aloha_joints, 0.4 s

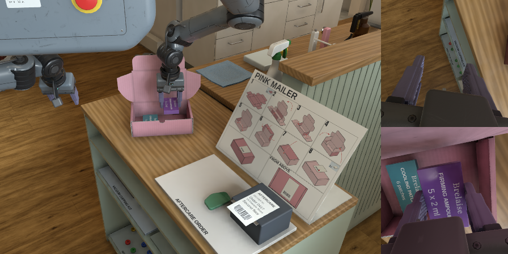R joints 49 34 -83 73 -51 -31 116, 497 -223 96, 17 0 -99, -2 -100 0, 54. L joints 2 33 -50 113 7 -70 48, 402 123 187, 50 -3 -87, -5 -100 0, 56. Torso joints 708. Base. Camera -698 -139 801, 82 -11 -56, -13 -99 1
[0.037, 0.567, -0.881, 1.976, 0.123, -1.227, 0.841, 0.60, 0.849, 0.594, -1.456, 1.268, -0.897, -0.536, 2.029, 0.58, 0.708, 0.000, 0.000, 0.000]

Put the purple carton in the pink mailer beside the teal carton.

[0.038, 0.566, -0.881, 1.976, 0.123, -1.227, 0.841, 0.60, 0.797, 0.508, -1.483, 1.082, -0.771, -0.486, 1.917, 0.55, 0.708, 0.000, 0.000, 0.000]
